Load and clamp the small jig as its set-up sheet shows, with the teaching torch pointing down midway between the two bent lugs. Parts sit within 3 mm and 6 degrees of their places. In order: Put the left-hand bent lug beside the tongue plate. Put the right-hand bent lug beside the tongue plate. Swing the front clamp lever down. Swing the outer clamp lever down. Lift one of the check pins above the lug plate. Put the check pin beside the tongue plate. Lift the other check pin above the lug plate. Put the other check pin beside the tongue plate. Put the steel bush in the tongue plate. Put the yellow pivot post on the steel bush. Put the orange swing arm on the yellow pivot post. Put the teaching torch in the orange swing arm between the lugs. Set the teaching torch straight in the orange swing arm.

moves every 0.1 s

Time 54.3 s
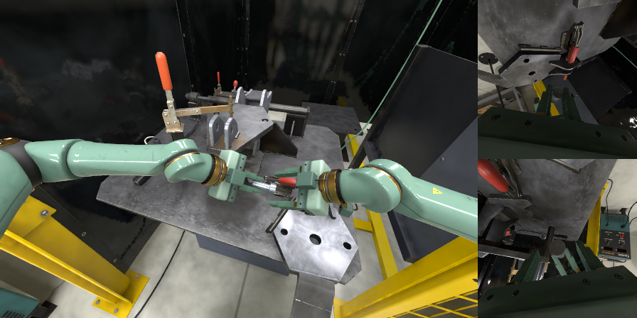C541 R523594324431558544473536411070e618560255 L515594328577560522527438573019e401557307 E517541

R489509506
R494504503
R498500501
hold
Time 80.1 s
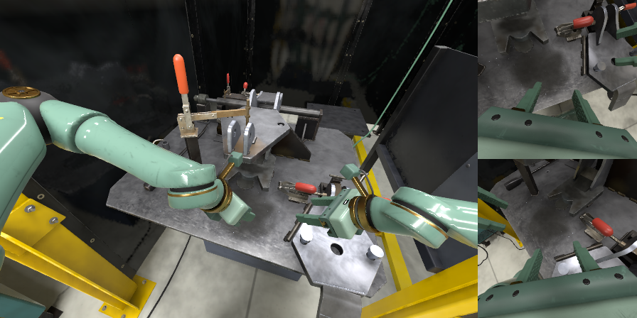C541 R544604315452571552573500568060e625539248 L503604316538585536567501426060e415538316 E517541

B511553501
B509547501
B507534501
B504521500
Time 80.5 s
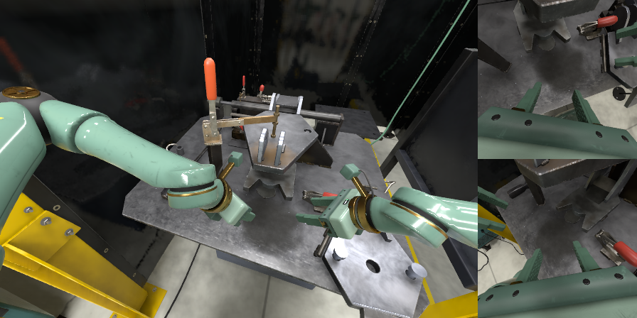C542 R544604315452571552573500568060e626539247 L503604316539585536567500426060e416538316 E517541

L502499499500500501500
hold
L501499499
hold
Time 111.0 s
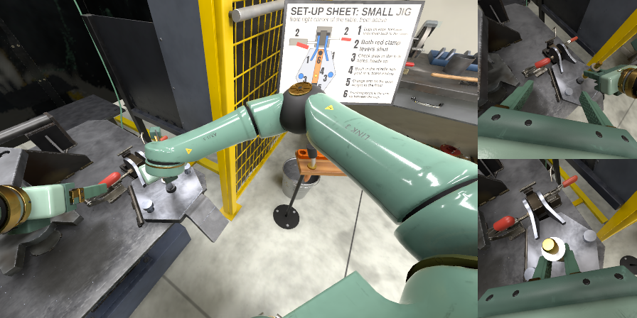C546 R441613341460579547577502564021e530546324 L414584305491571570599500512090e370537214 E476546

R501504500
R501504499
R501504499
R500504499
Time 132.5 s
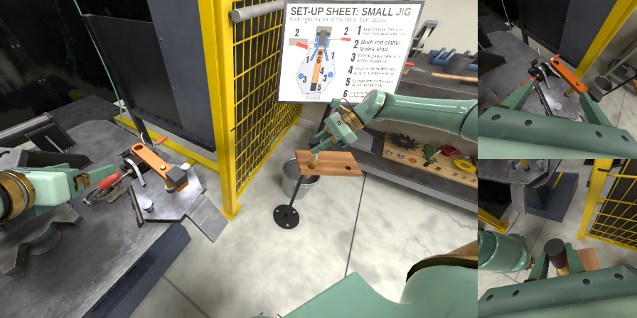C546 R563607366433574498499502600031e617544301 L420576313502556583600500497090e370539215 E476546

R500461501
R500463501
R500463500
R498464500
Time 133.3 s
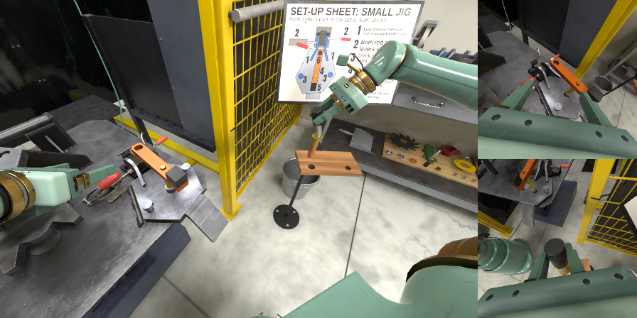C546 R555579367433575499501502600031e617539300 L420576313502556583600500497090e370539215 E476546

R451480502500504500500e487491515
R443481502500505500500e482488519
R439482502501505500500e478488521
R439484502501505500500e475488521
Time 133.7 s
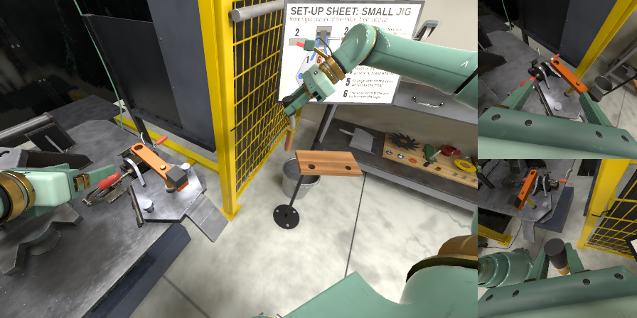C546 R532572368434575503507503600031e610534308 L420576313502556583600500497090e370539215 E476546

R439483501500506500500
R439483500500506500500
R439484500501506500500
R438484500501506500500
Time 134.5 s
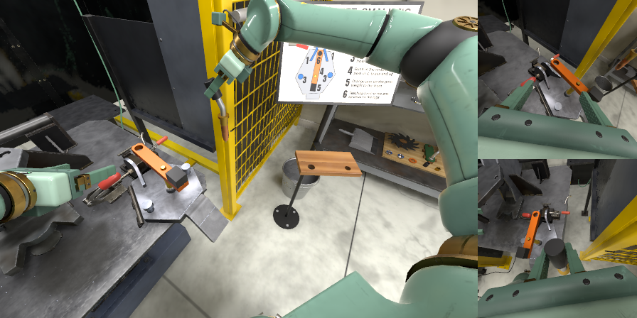C546 R477559368436576513524504597031e575522325 L420576313502556583600500497090e370539215 E476546

R439483496501507500500
R440483495502507501500
R440483494502508501500
R439484493502508501500
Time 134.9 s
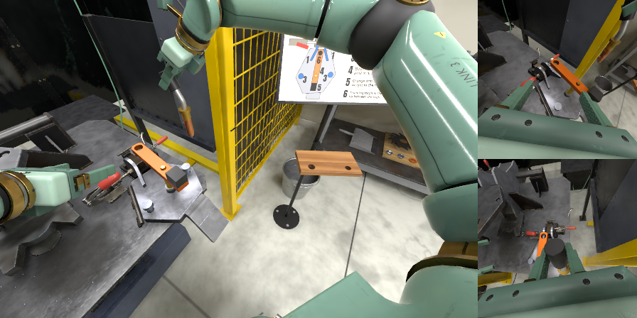C546 R451552366438576520535503594031e550516325 L420576313502556583600500497090e370539215 E476546

R439485493502508501500
R440485492502508501500
R447488493502507501500
R453492494502506502500
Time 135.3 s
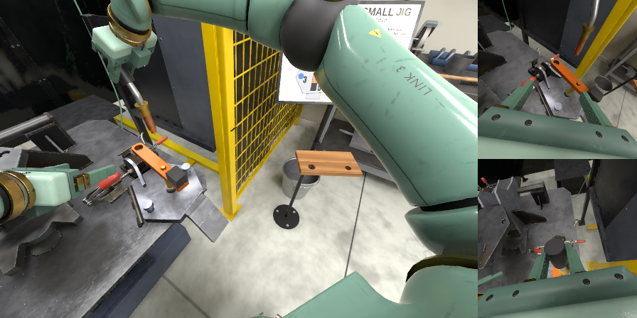C546 R425547363440575528545502590031e523515316 L420576313502556583600500497090e370539215 E476546

R464498496502505502500
R475504498
R487509500501502500500
R495513501
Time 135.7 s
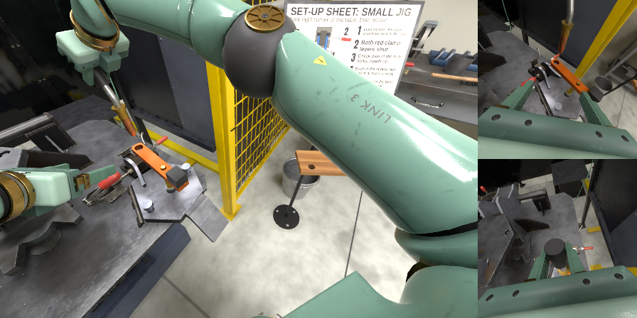C546 R413550361441574532549502587031e507520307 L420576313502556583600500497090e370539215 E476546

R500509502
R501504501
hold
R501500499
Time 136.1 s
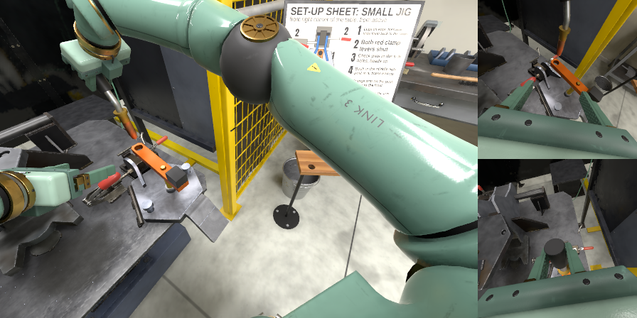C546 R413553362441574532549502587031e507521307 L420576313502556583600500497090e370539215 E476546

hold
hold
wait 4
R501498499
hold
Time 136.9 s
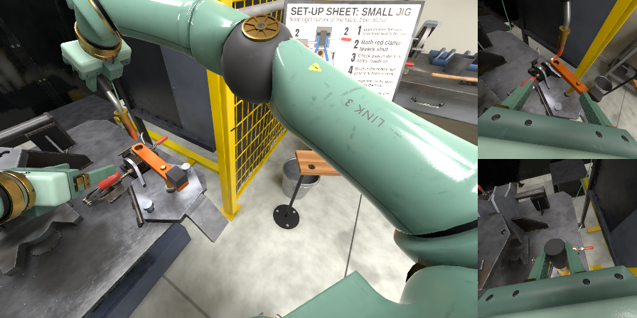C546 R413553362441574532549502587031e507521308 L420576313502556583600500497090e370539215 E476546

hold
R501498500
hold
R501499498
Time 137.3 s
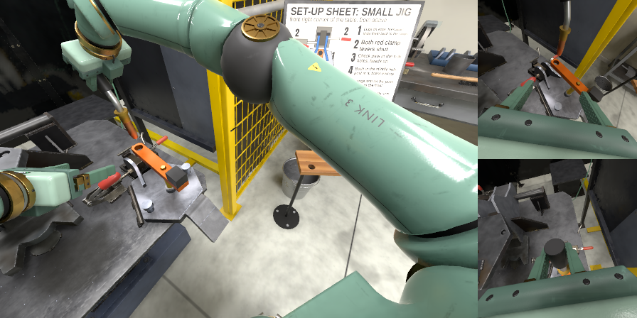C546 R413553362441574532549502587031e507521308 L420576313502556583600500497090e370539215 E476546

R504502496501500503500
R507506493503500505500
R507510492502499505500
R505511493501499503500
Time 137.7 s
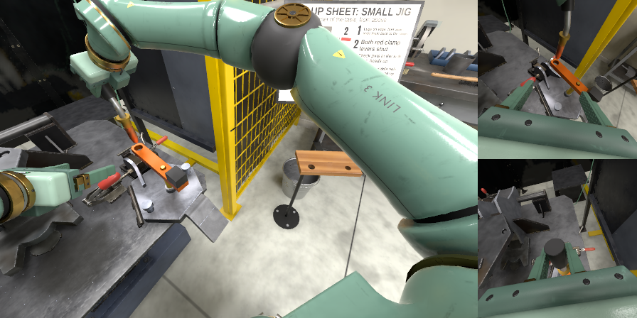C546 R415556359436569534549502587031e516519314 L420576313502556583600500497090e369539215 E476546

R501512496
R500513499
R499513500
R500512500
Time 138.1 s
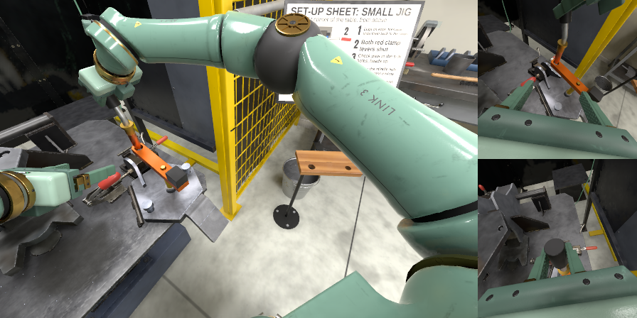C546 R415562359436569534549502587031e518522316 L420576313502556583600500497090e370539215 E476546

R500510500
R499508500
R499505500
R500503499
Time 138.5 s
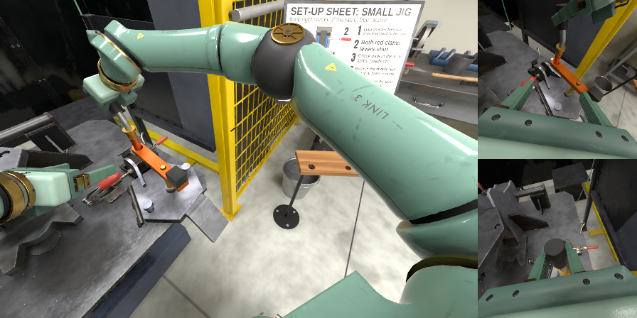C546 R414566360436569534549502587031e517524316 L420576313502556583600500497090e370539215 E476546

hold
hold
hold
R499506501
R496513502499500499500
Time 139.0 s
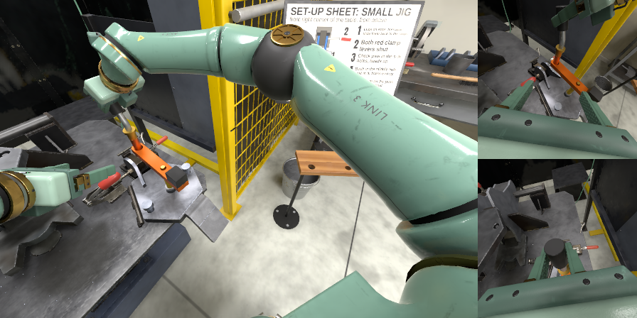C546 R414567360436569534549502587031e516525316 L420576313502556583600500497090e370539215 E476546

R494517502499500498500
R494516502
R494517502500501499500
R495516502499501498500
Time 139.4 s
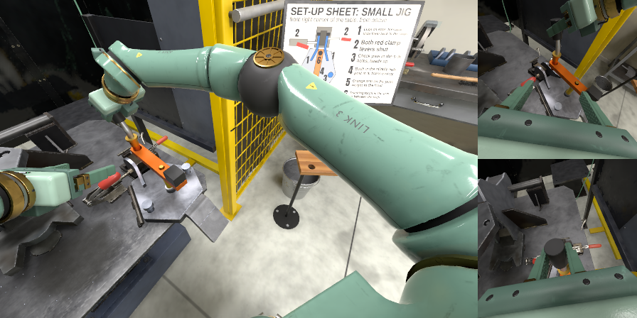C546 R411575361438571534549502587031e511531314 L420576313502556583600500497090e370539215 E476546

R495516501
R495515500499500499500
R496513500
R498512500
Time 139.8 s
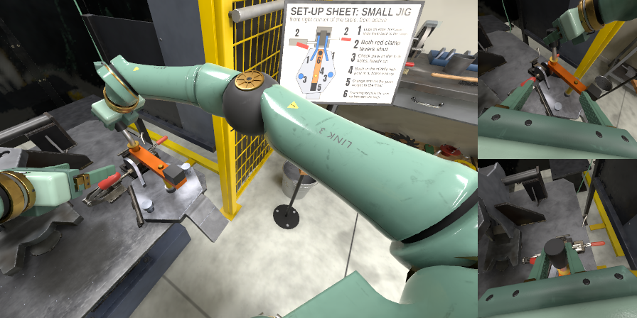C546 R409583361440574532550502587031e506537310 L420576313502556583600500497090e370539215 E476546

R499510500
R500509500
R501505499
hold
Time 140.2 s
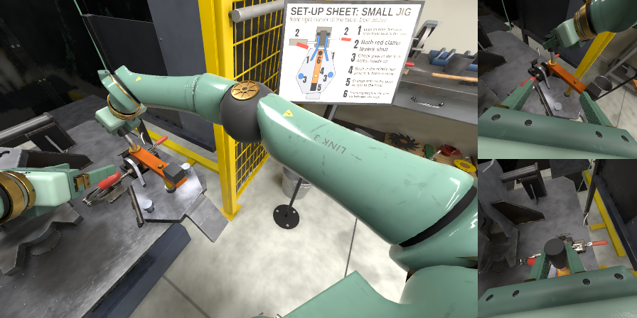C546 R409587362440573533550502587031e505539310 L420576313502556583600500497090e370539215 E476546

hold
hold
R500499499
R499499498
hold
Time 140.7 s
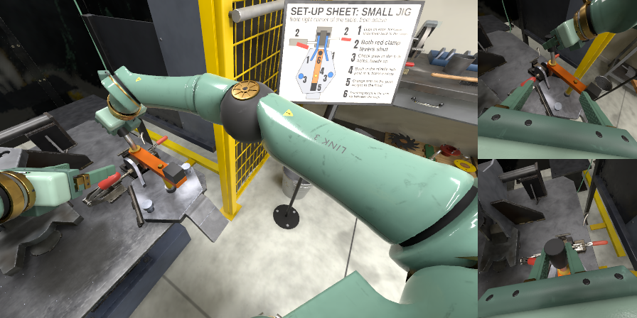C546 R409587361440573532550502587031e505539309 L420576313502556583600500497090e370539215 E476546

hold
hold
R500499499500500500540
R500499499500500500540
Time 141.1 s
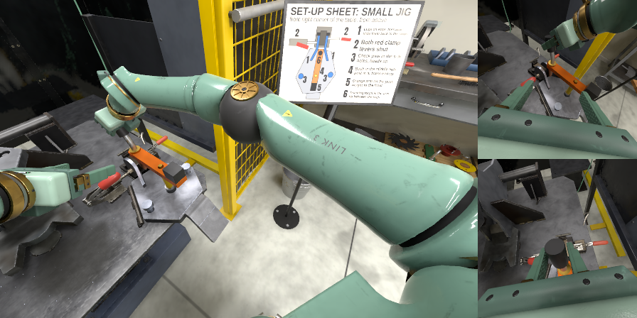C546 R409587361440573532550502587052e505539309 L420576313502556583600500497090e370539215 E476546

R501499499500500500539
hold
hold
hold
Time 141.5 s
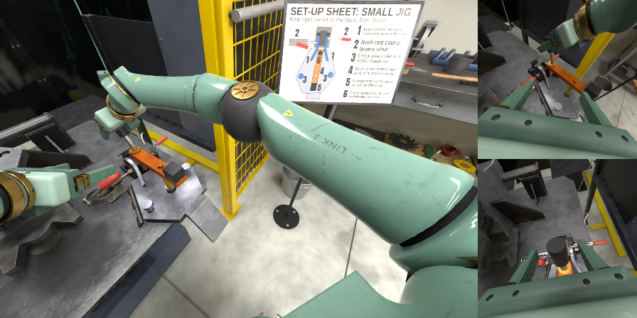C546 R409587361440573532550502587075e505539309 L420576313502556583600500497090e370539215 E476546

R504494498
R512486494
R520476491
R525469487
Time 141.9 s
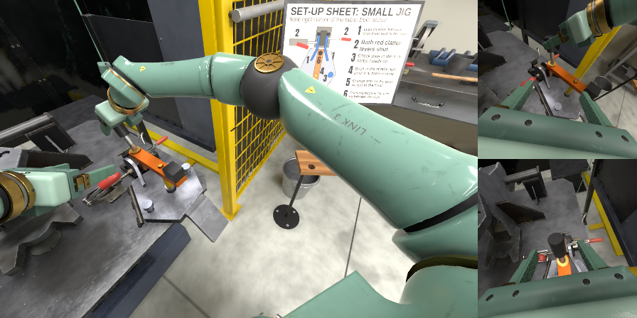C546 R414579358440573533550502587075e513532315 L420576313502556583600500497090e370539215 E476546

R527463485
R528458485e532459507
R525461487e527465503
R518471490
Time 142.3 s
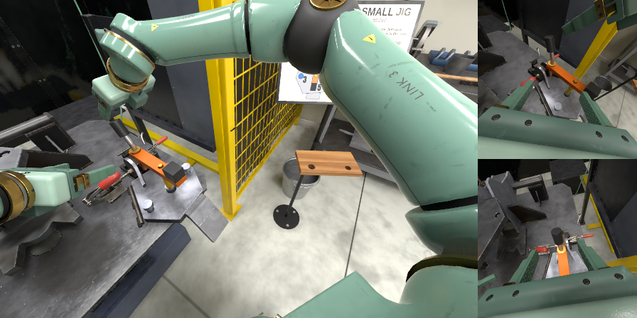C546 R425563352440573533550502587075e527516319 L420576313502556583600500497090e370539215 E476546

R511482494
R505491497
hold
R501498499
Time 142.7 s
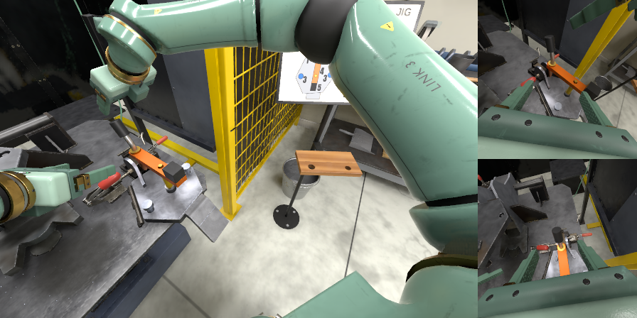C546 R427559351440573533549502587075e530512319 L420576313502556583600500497090e370539215 E476546

hold
hold
hold
R495508502
R488517505499501500500
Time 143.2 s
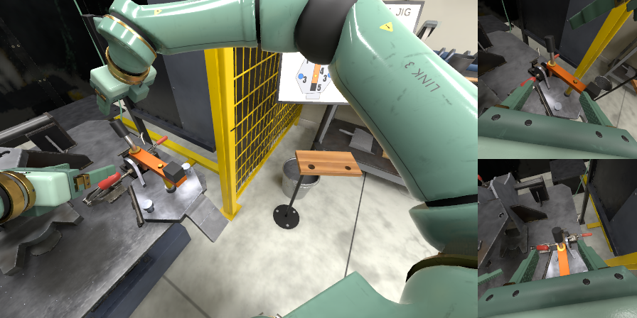C546 R426561352440573533550502587075e529513319 L420576313502556583600500497090e370539215 E476546

R483525508
R480529509
R481529509500500500500
R482526508
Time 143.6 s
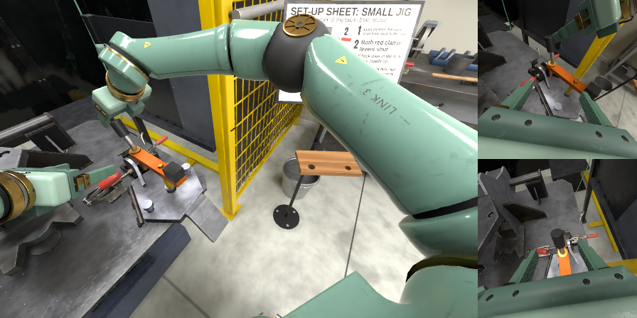C546 R418573356441574532550503586075e520524317 L420576313502556583600500497090e370539215 E476546

R485521507500501500500
R488517506
R489514506
R488513506
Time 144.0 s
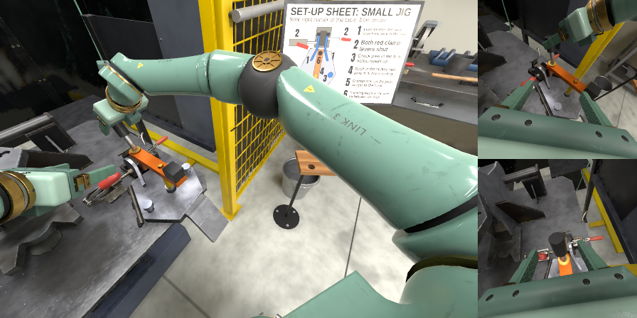C546 R413582359441575532551503586075e511532314 L420576313502556583600500497090e370539215 E476546

R488513505
R490511504
R495505503
R499501501
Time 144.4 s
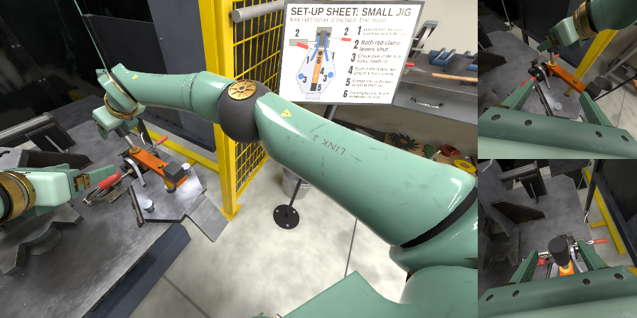C546 R409587361441575532551503586075e504539308 L420576313502556583600500497090e370539215 E476546

hold
R500499500500500501460
R500499500500500500460
R501500499500500500460
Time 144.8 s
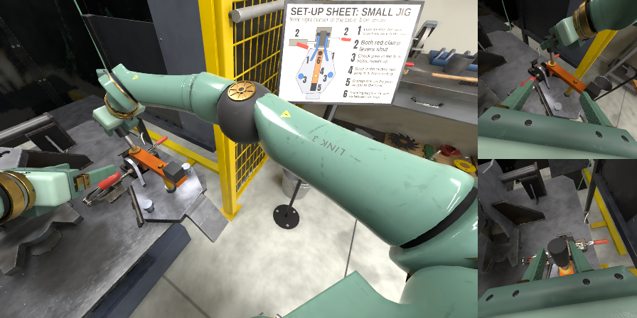C546 R408587361441574532551503586035e504539308 L420576313502556583600500497090e370539215 E476546

R500500499500500500465
R501499500
hold
hold
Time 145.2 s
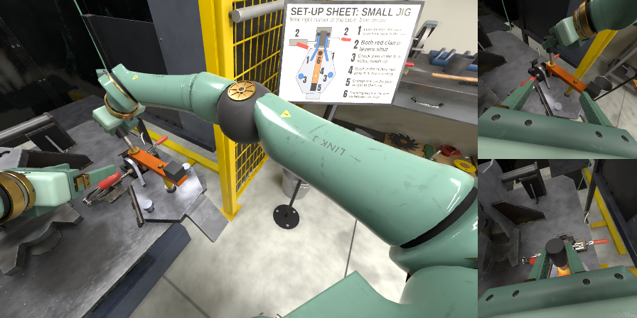C546 R408587361441574532551504586031e504539308 L420576313502556583600500497090e370539215 E476546

R502499501
R502500503
R503500504
R503499503
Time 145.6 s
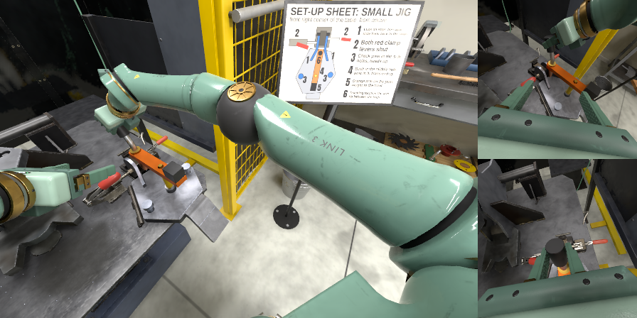C546 R409587362441574532551504586031e504539308 L420576313502556583600500497090e370539215 E476546

hold
hold
hold
R500499500500500500540
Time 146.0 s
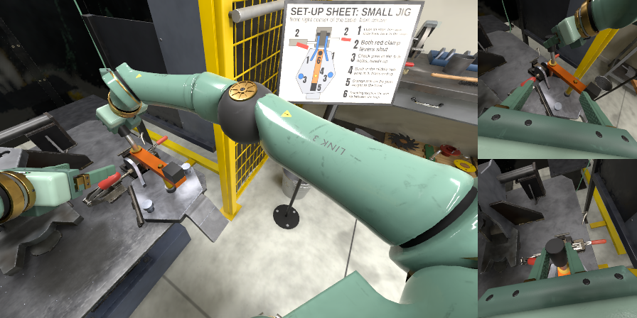C546 R410587362441574532551504586031e504539309 L420576313502556583600500497090e370539215 E476546

R501499500500500500540
R501500500501500500532
hold
R501498498
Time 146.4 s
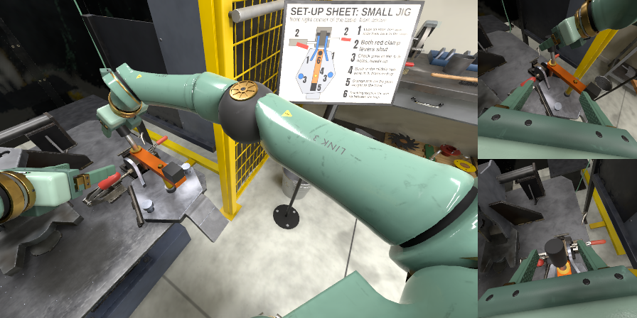C546 R410587363441574532551503586075e504539309 L420576313502556583600500497090e370539215 E476546

R507490495
R516480492
R524472489
R527466486
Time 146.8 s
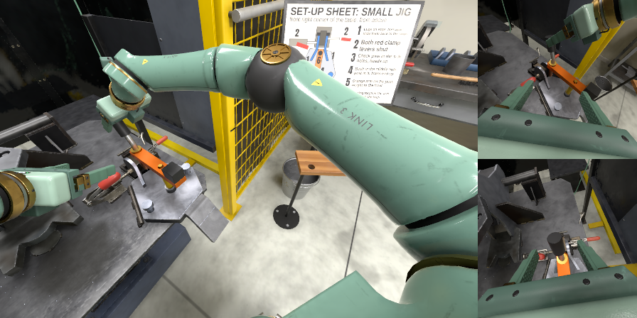C546 R417577359441574533551503586075e515530316 L420576313502556583600500497090e370539215 E476546

R527460485
R527457485499500499500
R521464489
R514475492
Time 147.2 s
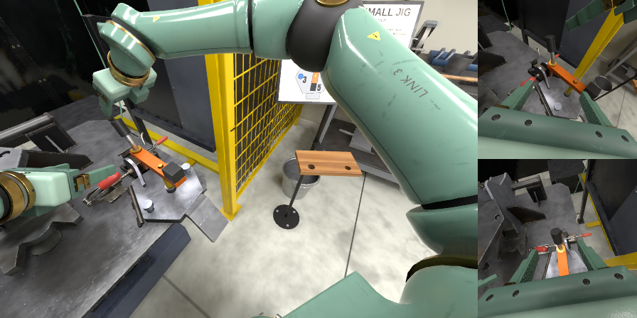C546 R426561354441574533551503586075e528515319 L420576313502556583600500497090e369539215 E476546

R507487495
R503494498
hold
hold
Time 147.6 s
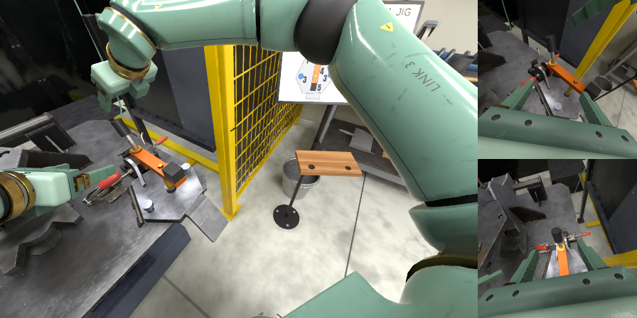C546 R428558353441574532551503586075e530513319 L420576313502556583600500497090e370539215 E476546

R501499500
hold
hold
hold
